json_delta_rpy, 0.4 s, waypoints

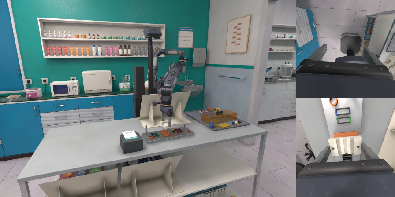R -129 -736 104, 0 0 -100, -8 100 0, 92. L 419 151 385, 0 0 -100, 0 -100 0, 110. Base. Camera -527 -1747 537, 25 94 -23, 97 -26 -1

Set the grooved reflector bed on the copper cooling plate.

{"right": {"position": {"x": 0.0, "y": -0.1, "z": -3.9}, "grip": 0.74}, "left": {"position": {"x": -0.1, "y": -0.1, "z": 0.0}, "rotation": {"roll": -0.1, "pitch": 0.0, "yaw": 0.0}}, "base": {"forward": 0.2, "left": 0.0, "turn_left": 0.0}}
